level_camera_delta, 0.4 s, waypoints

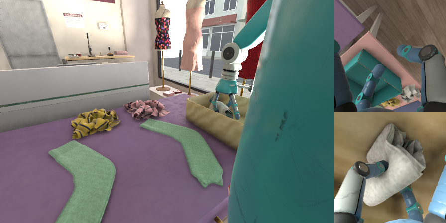R 223 244 541, -6 100 -2, -97 -6 -23, 17, tips 0 -12 124, 95 0 109, 0 18 124, -92 0 112. L -303 14 -216, -2 100 0, 63 1 -78, 30, tips 0 22 123, 95 0 110, 0 -21 123, -93 0 111. Base. Head -58 25. Camera 1115, 0 42 91, 100 0 0

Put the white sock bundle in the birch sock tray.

R513513504499500504485t500502499i500500500m500497499r497500497 L500500500500500500501i501500498m500500500r497500497 B500500500
